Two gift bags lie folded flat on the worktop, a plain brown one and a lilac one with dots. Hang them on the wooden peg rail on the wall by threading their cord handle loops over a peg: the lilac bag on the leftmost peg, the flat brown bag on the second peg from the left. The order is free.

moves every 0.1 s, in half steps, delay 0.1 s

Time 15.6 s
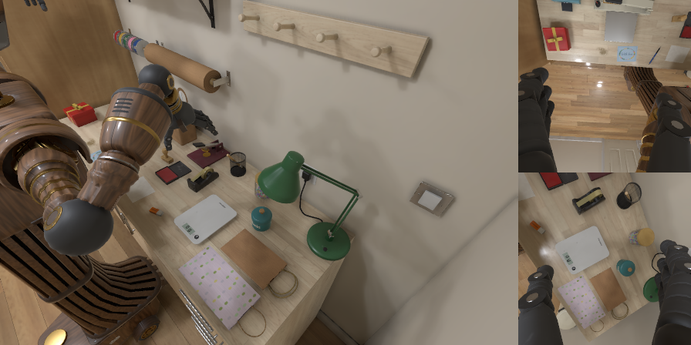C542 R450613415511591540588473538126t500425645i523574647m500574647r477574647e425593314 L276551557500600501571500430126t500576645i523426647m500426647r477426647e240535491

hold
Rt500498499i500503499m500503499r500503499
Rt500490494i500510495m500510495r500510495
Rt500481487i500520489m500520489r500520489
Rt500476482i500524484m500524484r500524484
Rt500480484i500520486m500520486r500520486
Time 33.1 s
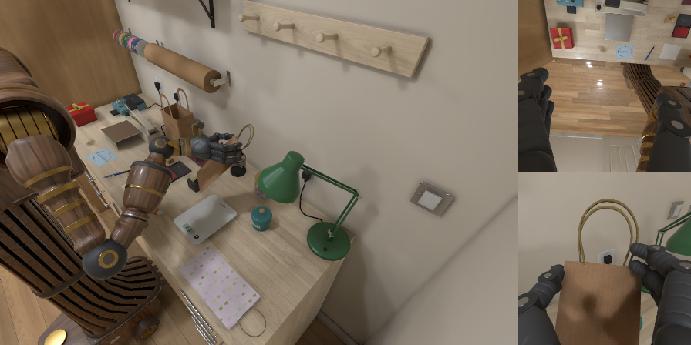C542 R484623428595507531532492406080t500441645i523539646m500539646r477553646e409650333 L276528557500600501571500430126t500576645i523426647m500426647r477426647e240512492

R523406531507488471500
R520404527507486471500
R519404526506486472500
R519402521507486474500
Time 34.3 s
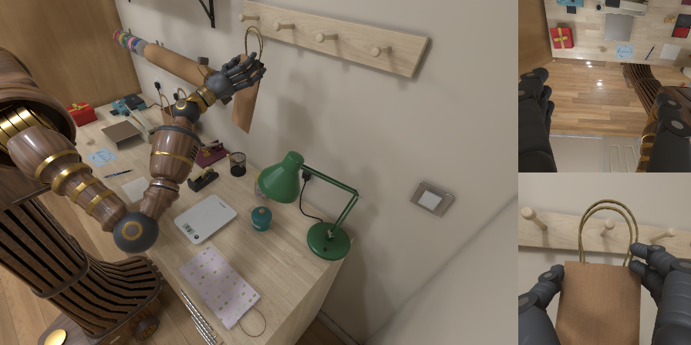C542 R495561442571456555555486418080t500441644i523539646m500538646r477553646e433627338 L276528557500600501571500430126t500576645i523426647m500426647r477426647e240512492

R507472507504494499500
R505484504503496501500
hold
hold
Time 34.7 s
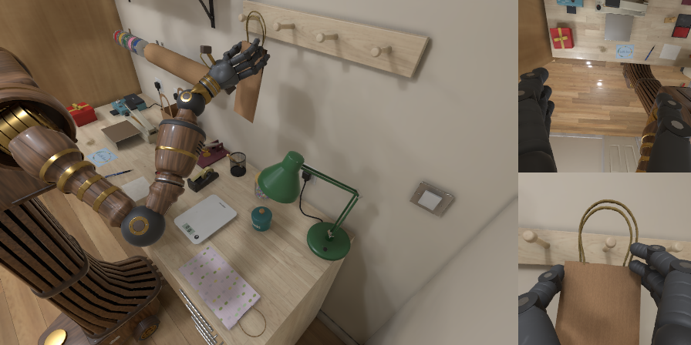C542 R496556443568454557558488420080t500441644i523539646m500538646r477553646e434628340 L276528557500600500571500430126t500576645i523426647m500426647r477426647e240512492

hold
hold
R514500507
R530502514501500497500
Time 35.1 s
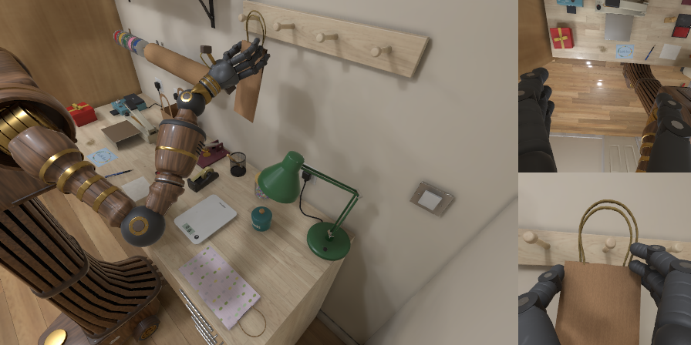C542 R496556443568454556558488420079t500441644i523539646m500538646r477553646e434629342 L276528557500600501571500430126t500576645i523426647m500426647r477426647e240512492

R540502521
R544500524502500499500
R542498527
R545498533 L500500500
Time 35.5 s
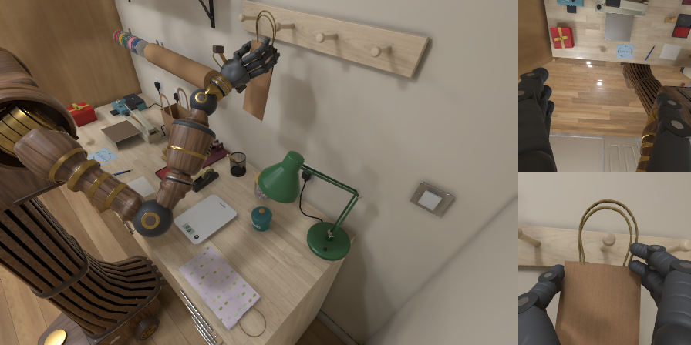C542 R507556449568452556558488420079t500441644i523539646m500538646r477553646e435637358 L276528557500600501572500430126t500576645i523426647m500426647r477426647e240511491

R545500535
R542500535502502499500 L501500502
R535502532
R527504530 L499498498
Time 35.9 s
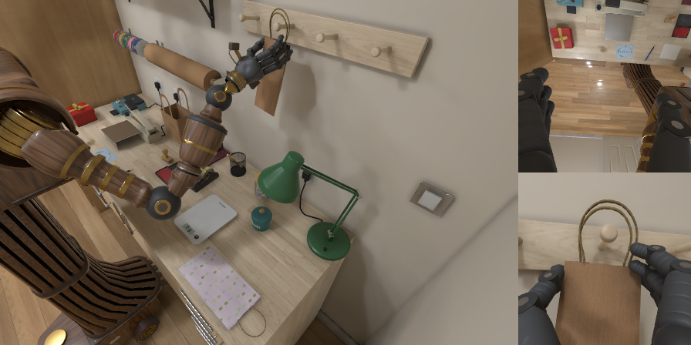C542 R515556456568452555557488419079t500441644i523539646m500538646r477553646e435640374 L277528557500600500571500430126t500576645i523426647m500426647r477426647e240511492

R520510523 L495498496
R513518516
R506522506
R503522501
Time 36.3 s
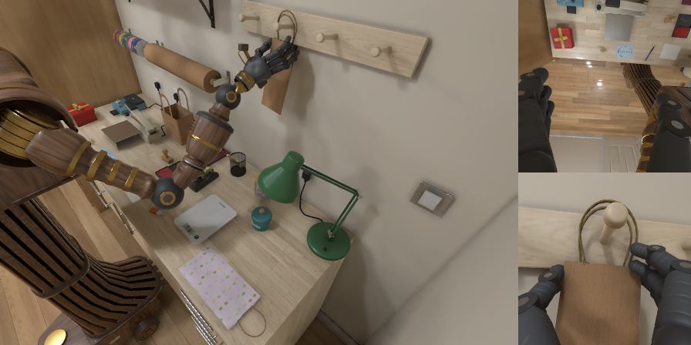C542 R520559461568452555557488419079t500441644i523539646m500538646r477553646e434641380 L276528557500600501571500430126t500576645i523426647m500426647r477426647e240512491

R502518499 L502500499
R500514500
R500508500
hold
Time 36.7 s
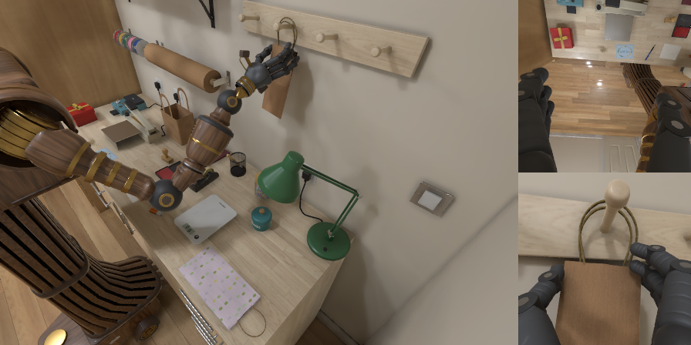C542 R520563461568452555557488419079t500441644i523539646m500538646r477553646e433643379 L276528557500600500571500430126t500576645i523426647m500426647r477426647e240512491

hold
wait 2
R499498498
R498498497
hold
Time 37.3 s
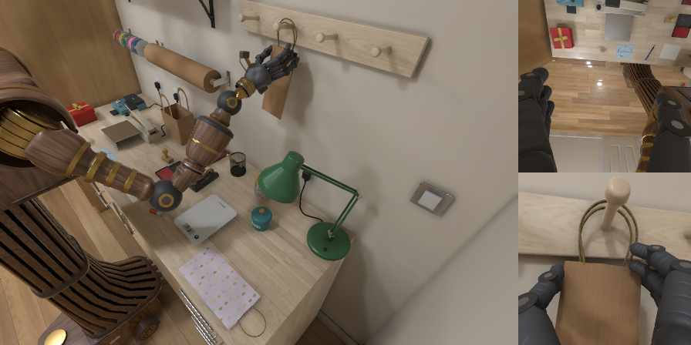C542 R520563460568452555557488419079t500441644i523539646m500538646r477553646e433643378 L276528557500600500571500430126t500576645i523426647m500426647r477426647e240512491

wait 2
R499500498t500504501r500494500
R498500497t500501500r500500501
Rt500499500i500502500m500502500r500502500
Rt500498500i500503500m500503500r500503500
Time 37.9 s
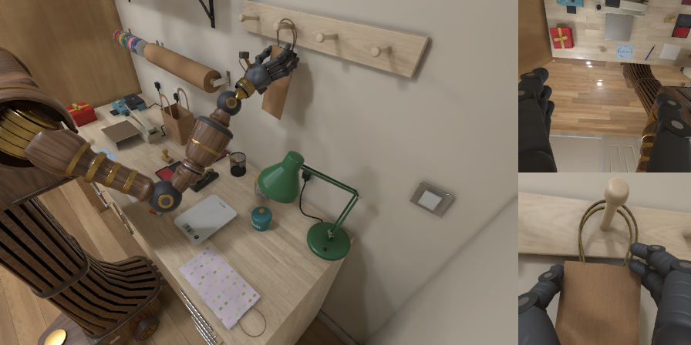C542 R520563460568452555557488419080t500440644i523539646m500538646r477555646e433643378 L276528557500600500571500430126t500576645i523426647m500426647r477426647e240512491

Rt500496500i500505500m500505500r500503500
Rt500493500i500512500m500513500r500506500
Rt500486499i500524500m500524500r500515500
Rt500485499i500529501m500529501r500517499
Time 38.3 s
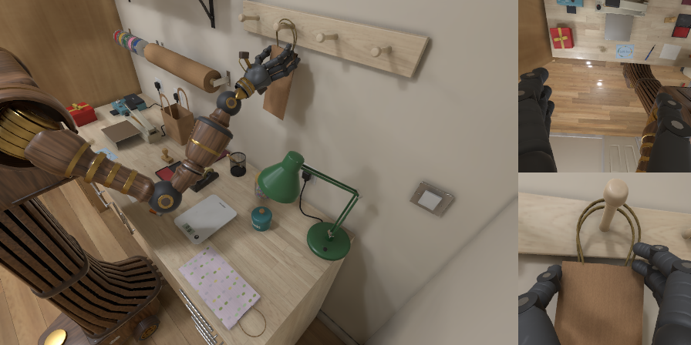C542 R520563460568452555557488419100t500433644i523551647m500551647r477563647e433643378 L276528557500600500571500430126t500576645i523426647m500426647r477426647e240512491

Rt500480494i500527497m500527497r500524492
Rt500486495i500520495m500520495r500515494
Rt500492496i500512495m500512495r500507496
Rr500501500
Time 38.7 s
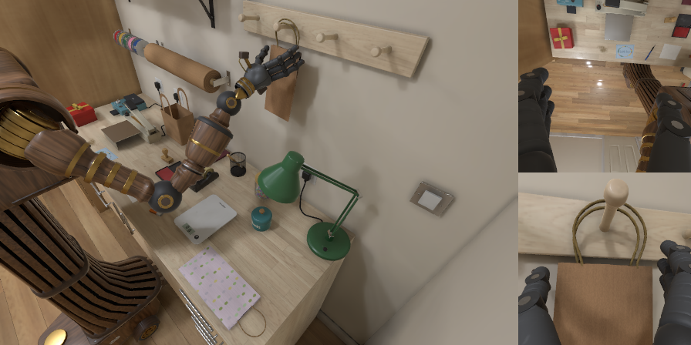C542 R520563460568452555557488419126t500416640i523580643m500580643r477583641e433643378 L276528557500600500571500430126t500576645i523426647m500426647r477426647e240512491

hold
R496500498t500499500
R485498488t500500501
R471498478t500501501
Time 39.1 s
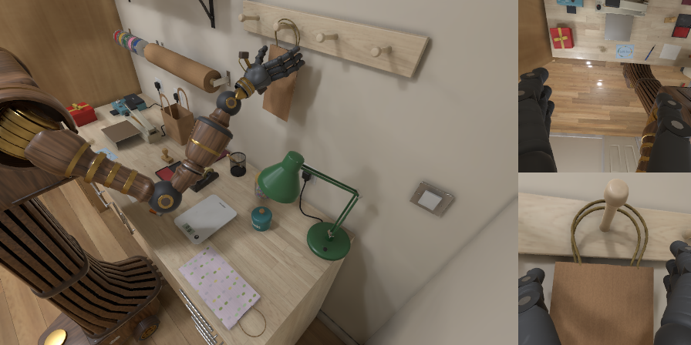C542 R519563460568452555557488419126t500415639i523582642m500582642r477583642e433643376 L276528557500600500571500430126t500576645i523426647m500426647r477426647e240512492

R455500460497500499500 L498498497
R442504452491498497500t500501500
R444526470469498489500
R456550491449498481500
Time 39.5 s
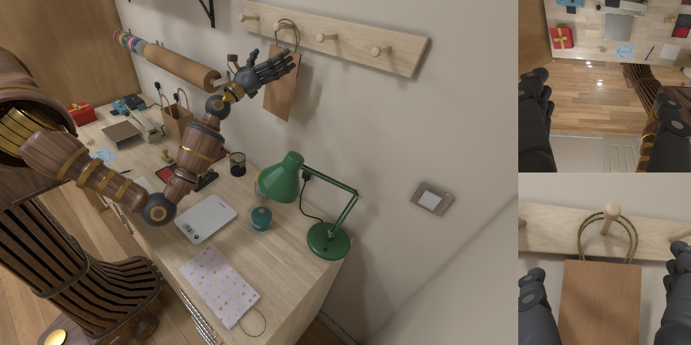C542 R508565451567454559557482420126t500416640i523582642m500582642r477583642e432640355 L276528557500600500571500430126t500576645i523426647m500426647r477426647e240512492

R471562503440498477500
R478564507438498478500
R483564504441498479500
R484564498441496479500
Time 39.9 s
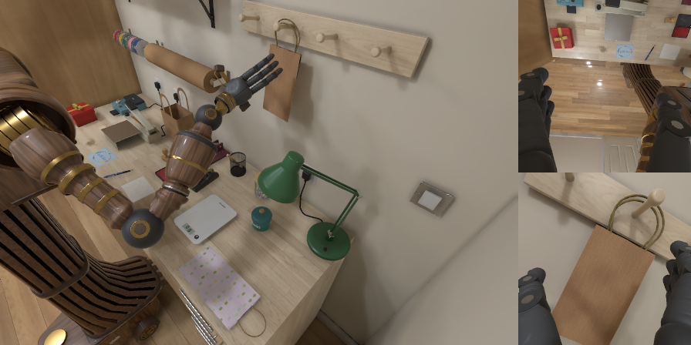C542 R502579453560475576552440439126t500416640i523582642m500582642r477583642e432629338 L277528557500600500572500430126t500576645i523426647m500426647r477426647e240512492

R486566493441496479500
R489568490442494478500
R493570490442492481500
R493572490442490481500
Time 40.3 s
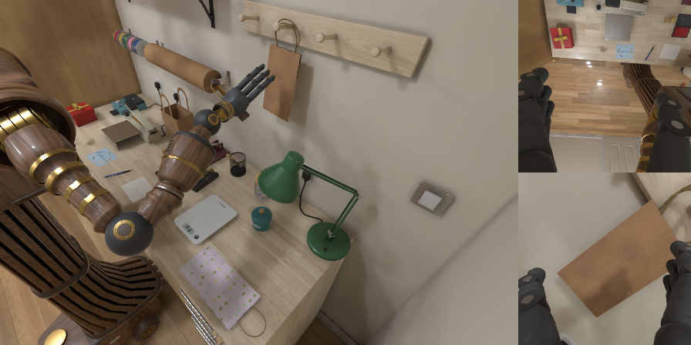C542 R499595451555501584540412474126t500416640i523582642m500582642r477583642e432617328 L276528557500600501571500430126t500576645i523426647m500426647r477426647e240512492

R491576487439486480500
R488578482439482480500
R484578475439476480500
R480578470440474482500
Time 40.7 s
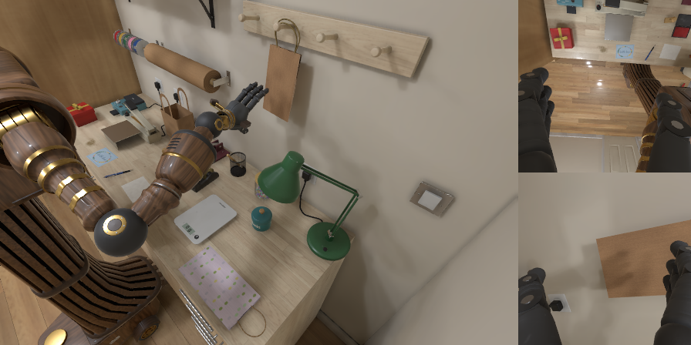C542 R497613448548531582526406521126t500416640i523582642m500582642r477583642e432610324 L277528557500600500571500430126t500576645i523426647m500426647r477426647e240512492

R478576467443470482500
R478574462444466484500
R477572458444464484500 L497498499
R476572453447462485500 L501500502
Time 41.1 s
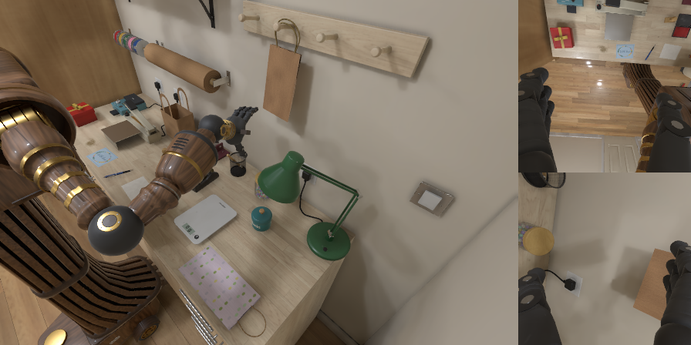C542 R492631440535560572504422563126t500416640i523582642m500582642r477583642e432609324 L276528557500600501572500430126t500576645i523426647m500426647r477426647e240512491

R478572448448460486500 L504500502
R480570444448458486500 L503500501
R479568439449458488500
R481564434451458487500
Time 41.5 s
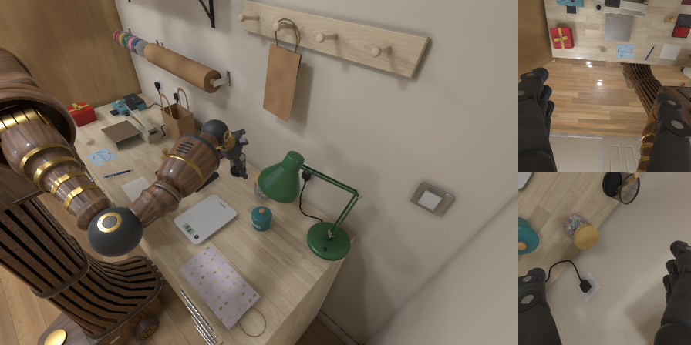C542 R487647428523582552473454584126t500416640i523582642m500582642r477583642e431611323 L277528557500600500571500430126t500576645i523426647m500426647r477426647e240511491

R484562429451456487500
R488562427450456490500
R491560424450456490500
R493558421452454489500
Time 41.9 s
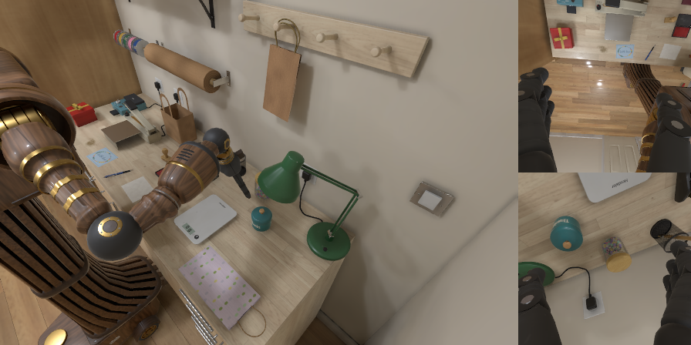C542 R484662412518595526441490580126t500416640i523582642m500582642r477583642e430614323 L276528557500600501571500430126t500576645i523426647m500426647r477426647e240512491

R497556418451454491500
R498554413451454491500
R500552412452454493500
R502548415453454495500
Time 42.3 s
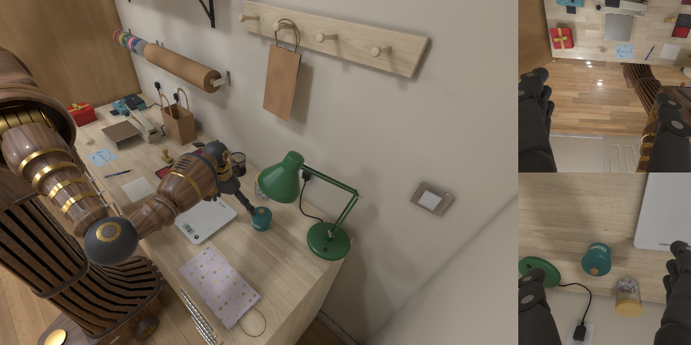C542 R483675392522598497417520552126t500416640i523582642m500582642r477583642e427614320 L276528557500600500571500430126t500576645i523426647m500426647r477426647e240512492

R504546418453452497500
R506546417454452499500
R504544416455452501500
R505540413456450502500
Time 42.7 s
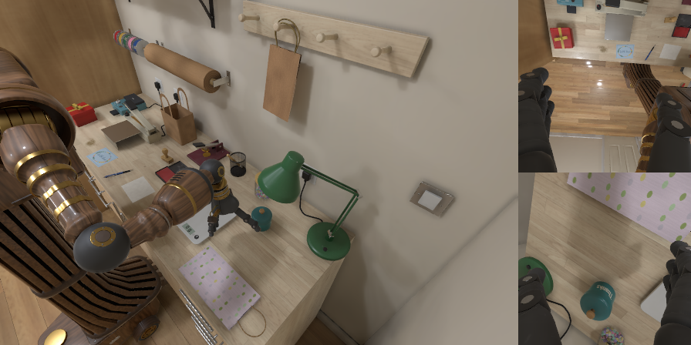C542 R485685373529591472406533509126t500416640i523582642m500582642r477583642e424614317 L276528557500600500572500430126t500576645i523426647m500426647r477426647e240512492

R504538416454450504500
R504538416456452505500
R504538416457452507500
R506536417456452510500 L501500502
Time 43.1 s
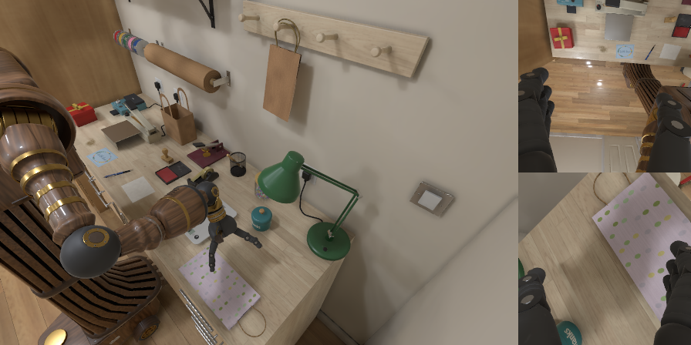C542 R486695351542578454413522457126t500416640i523582642m500582642r477583642e421610313 L276528557500600500571500430126t500576645i523426647m500426647r477426647e240512492

R504536423457456511500
R505534427462460511500
R505530435468466509500
R502528441474474508500
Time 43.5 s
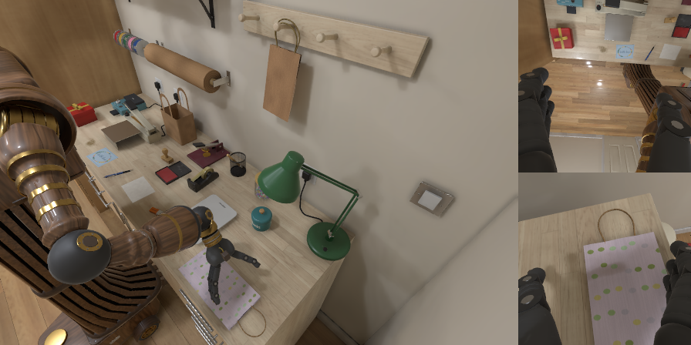C542 R488702337551569448428500430126t500416640i523582642m500582642r477583642e417612310 L277528558500600500572500430126t500576645i523426647m500426647r477426647e240512491

R503524457483484504500
R505520471492492503500
R505512485497496502500 L504500502
hold
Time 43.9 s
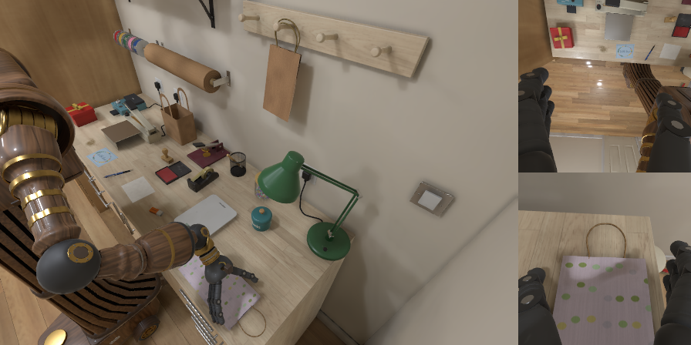C542 R489707328554565446437490423126t500416640i523582642m500582642r477583642e413616309 L276528557500600501571500430126t500576645i523426647m500426647r477426647e240511491

hold
hold
hold
hold
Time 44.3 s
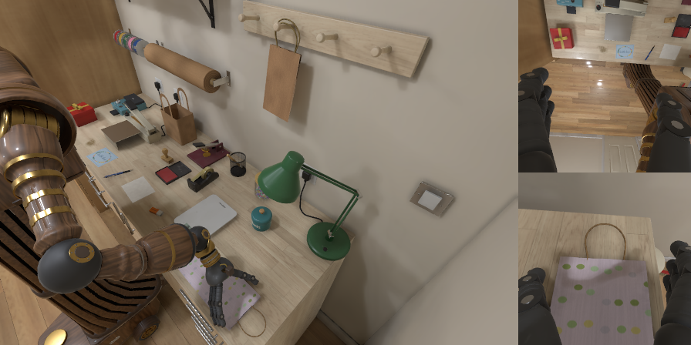C542 R489707328554565446437489423126t500416640i523582642m500582642r477583642e413616309 L277528557500600500571500430126t500576645i523426647m500426647r477426647e240511492

R510508493
R518516488 L496498498
R517522489
R511524495 L500500500
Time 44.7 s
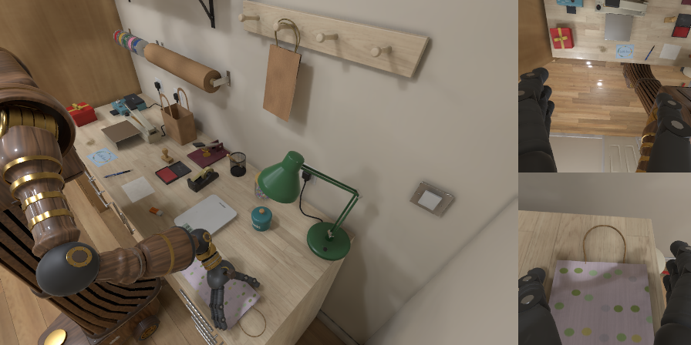C542 R492710325554565446437489423126t500416640i523582642m500582642r477583642e410622309 L276527557500600501571500430126t500576645i523426647m500426647r477426647e240512492

R506522498
R503516501
R500508500
L497500499
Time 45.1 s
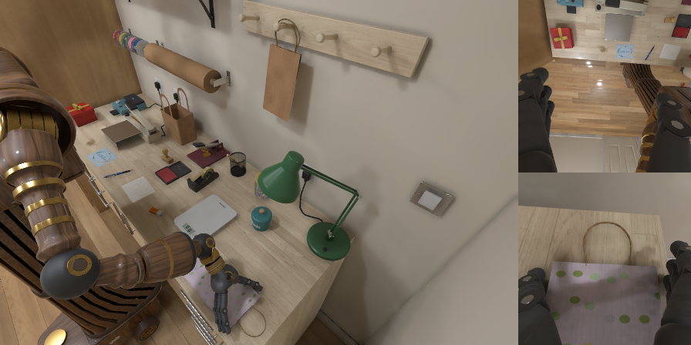C542 R493714326554565446437489423126t500416640i523582642m500582642r477583642e407628311 L276528557500600500572500430126t500576645i523426647m500426647r477426647e240512492

hold
R498500497 L502500499
R499500498
Rt500504503i500495503m500495503r500495503
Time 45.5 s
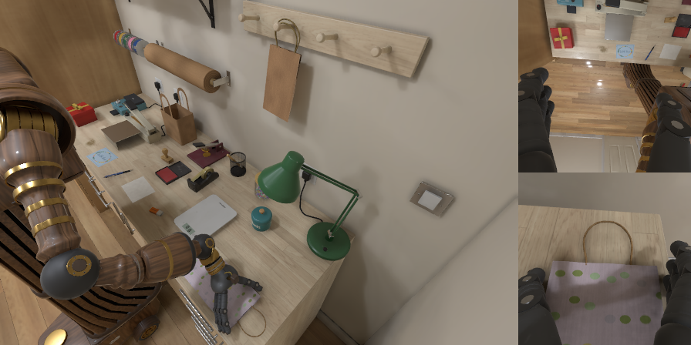C542 R492714325555565447437490423126t500416640i523582642m500582642r477583642e407627310 L276528557500600500571500430126t500576645i523426647m500426647r477426647e240512492

R498500501t500512505i500487505m500487505r500487505
R496500501t500512505r500487505
R494502499t500512504i500489503m500489503r500488503
R498504497t500501501i500489501m500489501r500504499 L502498499
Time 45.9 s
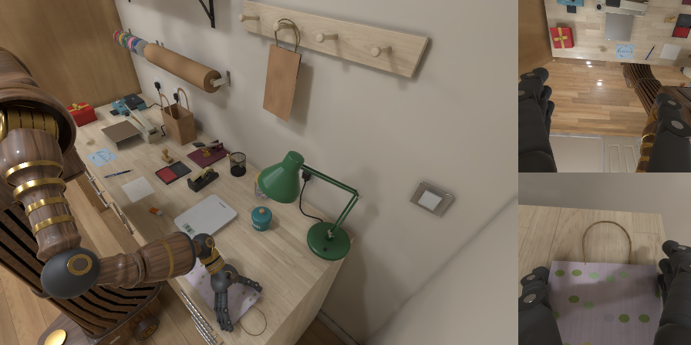C542 R492713326555564447437490423126t500422643i523571646m500571646r477575645e407627310 L276528557500600500572500430126t500576645i523426647m500426647r477426647e240511491

Rt500495497i500491500m500491500r500498501 L506498501
Rt500500501i500499501m500499501r500492503
Rt500510504i500497501m500497501r500484504
Rt500519507i500492501m500492501r500480504
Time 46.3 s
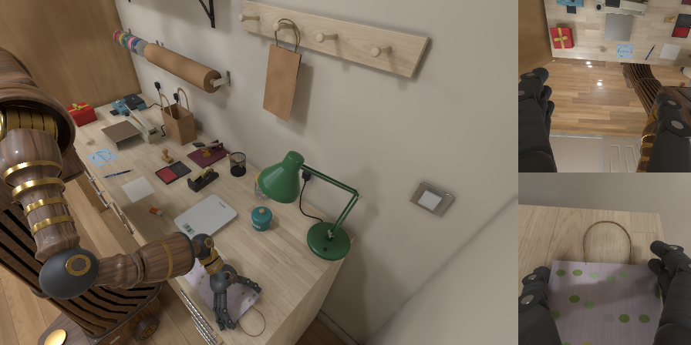C542 R492714326555564447437490423126t500421643i523564647m500564647r477576645e407627310 L276528557500600500571500430126t500576645i523426647m500426647r477426647e240511492

Rt500520507i500490501m500490501r500481503
hold
R500502500t500518506i500496500m500496500r500480504
R500498500i500497500m500497500
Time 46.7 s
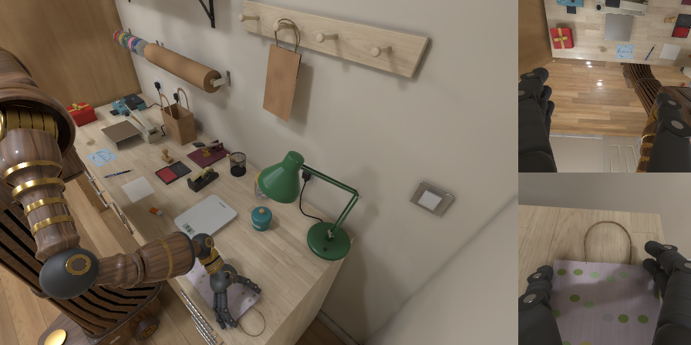C542 R492713326555564447437490423112t500426645i523555648m500555648r477573644e407627310 L276528557500600500571500430126t500576645i523426647m500426647r477426647e240511491

R499492498r500480504
R497482499
R497470502t500513503i500499500m500499500r500479504
R495460503
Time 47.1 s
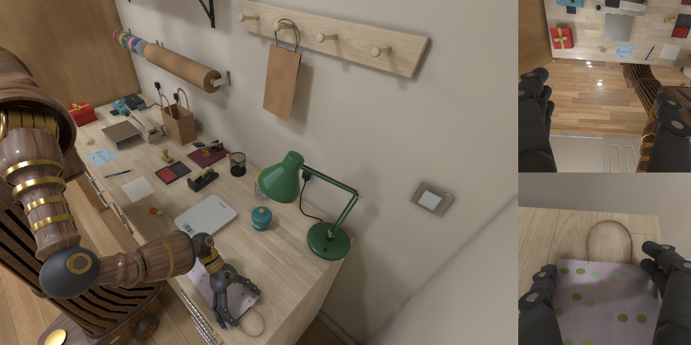C542 R492711326555565447437490423106t500429647i523553648m500553648r477571644e410621309 L277528557500600500571500430126t500576645i523426647m500426647r477426647e240512492

R496458505
R497460507t500513502i500497500m500496500r500478504
R498470508
R499486506t500514502i500496500m500495500r500478503
